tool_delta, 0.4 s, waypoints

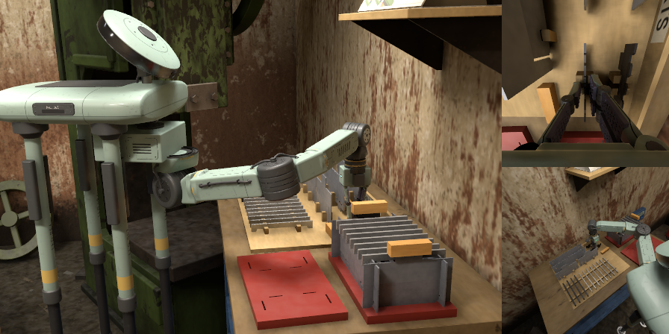R 299 567 1549, 0 100 0, 99 0 10, 15. Base. Camera 630, -1 26 97, 100 3 0

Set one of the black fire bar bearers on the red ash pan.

R500500500500500500485 B500500500
